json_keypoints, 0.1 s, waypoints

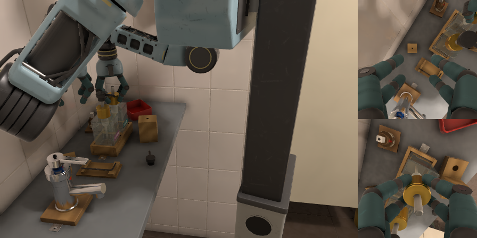R 424 -140 970, 0 0 -100, -76 -65 0, 13, tips 19 -15 129, 19 14 129, -19 18 130, -19 -19 130. L 427 41 1048, 30 -16 -94, -68 -73 -9, 39, tips 19 28 131, 19 -28 131, -19 -28 131, -19 28 131. Base. Camera -150 623 1376, 36 -81 -47, -92 -39 -2
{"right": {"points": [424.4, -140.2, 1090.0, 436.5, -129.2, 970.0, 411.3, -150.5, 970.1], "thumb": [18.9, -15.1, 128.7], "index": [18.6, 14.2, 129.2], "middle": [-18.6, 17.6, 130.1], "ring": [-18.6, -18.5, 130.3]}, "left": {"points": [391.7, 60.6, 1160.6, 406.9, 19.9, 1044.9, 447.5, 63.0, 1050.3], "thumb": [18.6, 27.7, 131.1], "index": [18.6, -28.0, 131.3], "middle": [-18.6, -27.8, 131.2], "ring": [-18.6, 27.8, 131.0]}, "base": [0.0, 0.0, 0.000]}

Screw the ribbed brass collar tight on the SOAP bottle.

{"right": {"points": [425.3, -139.3, 1090.7, 433.4, -134.6, 970.6, 415.0, -143.5, 970.7], "thumb": [18.7, -11.3, 127.7], "index": [19.6, 6.1, 126.2], "middle": [-17.6, 3.7, 124.2], "ring": [-17.6, -3.5, 124.3]}, "left": {"points": [391.6, 61.0, 1160.7, 406.7, 20.1, 1045.0, 447.5, 63.5, 1050.4], "thumb": [18.6, 27.8, 131.1], "index": [18.6, -28.2, 131.2], "middle": [-18.6, -28.1, 131.4], "ring": [-18.6, 28.0, 131.0]}, "base": [0.4, -0.1, 0.000]}
